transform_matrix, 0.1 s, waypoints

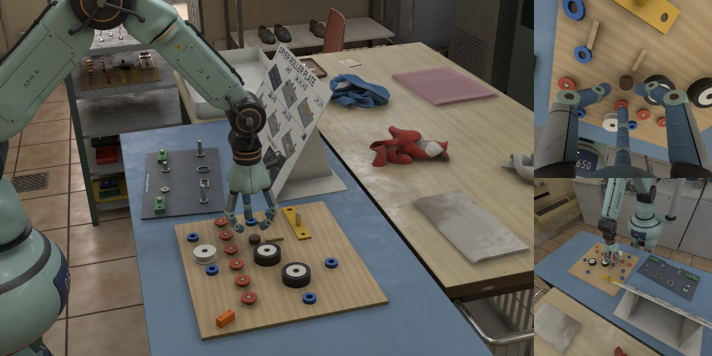R 502 -1 927, -1 2 -100, -7 -100 -1, 39, tips 0 -28 147, 24 14 147, -24 14 147. Base. Camera 260 -1212 1685, 20 86 -47, 97 -25 -4
matrix: 0.998 -0.069 -0.008 0.502 -0.068 -0.998 0.015 -0.001 -0.009 -0.014 -1.000 0.927; gripper: 0.039; thumb: 0.000 -0.028 0.147; index: 0.024 0.014 0.147; middle: -0.024 0.014 0.147
base: 0.000 0.000 0.000

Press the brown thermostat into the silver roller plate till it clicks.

matrix: 0.995 -0.102 -0.005 0.507 -0.102 -0.995 0.009 -0.007 -0.006 -0.008 -1.000 0.912; index: 0.023 0.014 0.147
